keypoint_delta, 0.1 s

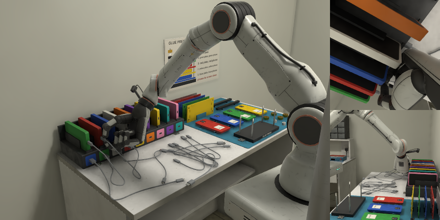R -233 479 1025, -83 13 -55, 14 99 2, 0, tips 24 53 155, 26 80 158, 9 64 89, -15 61 79, -32 59 72. Base. Camera 572, -1 34 94, 100 2 0

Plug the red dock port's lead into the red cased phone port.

R496499504500496499502505498t504527483i506473481m500500500r500500499l501500500 B500500500
